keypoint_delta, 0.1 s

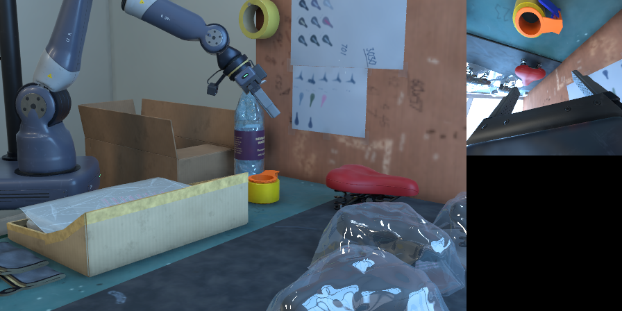R 95 190 1417, 62 77 -12, 3 14 99, 110. Camera 1186, 0 21 98, 100 1 0

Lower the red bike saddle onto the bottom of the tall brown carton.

R525512477485511500519484500
